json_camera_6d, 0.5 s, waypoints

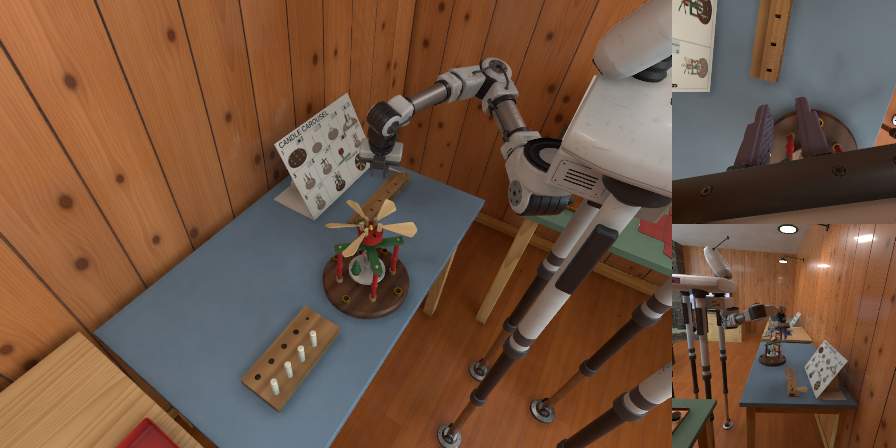R 125 -148 1135, 5 46 88, 98 15 -13, 24. Base. Camera 990, 0 -70 -72
{"arm": {"position": [0.125, -0.148, 1.135], "rotation": [0.189, -0.874, 0.447, 0.981, 0.145, -0.130], "gripper": 0.024}, "base": [0.000, 0.000, 0.000]}

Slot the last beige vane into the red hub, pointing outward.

{"arm": {"position": [0.172, -0.216, 1.283], "rotation": [-0.361, -0.830, 0.424, 0.926, -0.266, 0.269], "gripper": 0.024}, "base": [0.000, 0.000, 0.000]}
